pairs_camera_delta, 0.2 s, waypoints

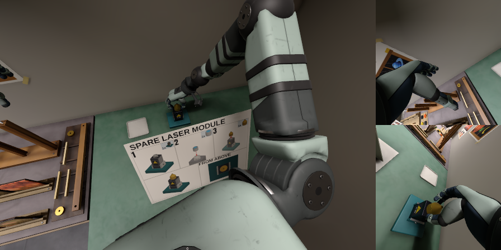R -51 -83 705, 0 50 87, -100 -5 4, 36, tips 13 15 105, 20 64 106, 5 64 105, -8 34 55. L -412 -85 345, 0 50 87, 48 76 -44, 81, tips 13 10 103, 18 -89 104, 3 -89 105, -11 -90 102. Base. Head -29 60. Camera 684, 0 -49 -87

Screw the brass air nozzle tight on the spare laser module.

R: position x=+0 y=-1 z=+1 rotation rx=-0.4 ry=-14.9 rz=-25.3 thumb thumb_x=+0 thumb_y=+0 thumb_z=+0 index index_x=+1 index_y=+0 index_z=+0 middle middle_x=+0 middle_y=+1 middle_z=+0 ring ring_x=+0 ring_y=+0 ring_z=+0 | L: position x=+0 y=+0 z=+0 | base forward=+0 left=+0 turn_left=+0.0
